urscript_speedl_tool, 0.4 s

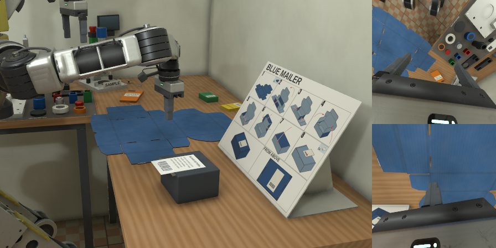R -46 449 1274, 0 100 0, -51 0 86, 0. L -372 232 1449, 0 100 0, -65 0 76, 110. Base. Camera 527, 1 35 94, 100 -2 0

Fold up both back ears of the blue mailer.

speedl(in_tool([0.000, 0.000, 0.000, 0.00, 0.00, 0.00]), a=5) # right
rq_move(255) # right
speedl(in_tool([0.000, -0.001, 0.000, 0.00, 0.00, 0.00]), a=5) # left
rq_move(0) # left
set_base([0.049, -0.006, -0.435])
